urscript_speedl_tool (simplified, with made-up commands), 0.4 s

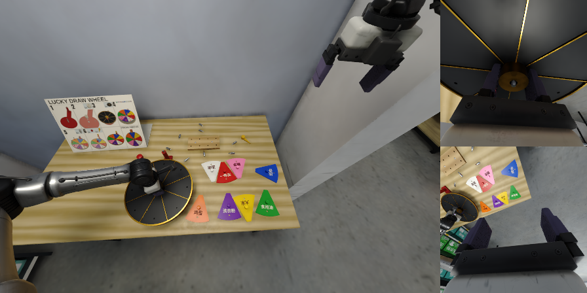R 276 191 307, 0 100 0, 98 0 -18, 94. L -283 664 218, 0 100 0, 40 0 -92, 47. Base. Head 11 56. Camera 737, 0 83 56, 100 0 0

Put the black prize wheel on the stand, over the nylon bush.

right: speedl(in_tool([0.000, 0.000, 0.000, 0.00, 0.00, 0.00]), a=5)
right: rq_move(0)
left: speedl(in_tool([0.000, 0.001, 0.013, 0.00, 0.00, 0.00]), a=5)
left: rq_move(154)
set_base([0.000, 0.000, 0.000])
set_head([0.00, 0.00])
